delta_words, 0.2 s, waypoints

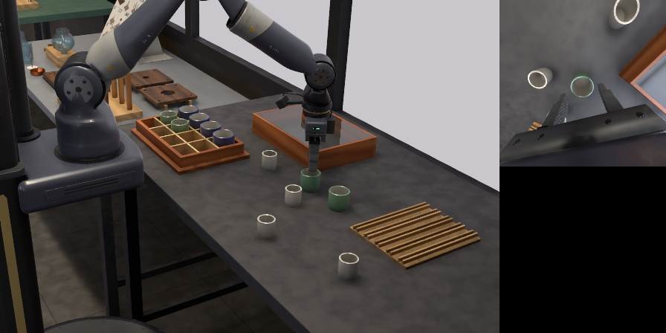R 171 710 1492, 0 100 0, 7 0 100, 59. Base. Camera 790, 1 44 90, 100 -3 0

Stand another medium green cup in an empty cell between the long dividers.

R left 2 down 16 near 1
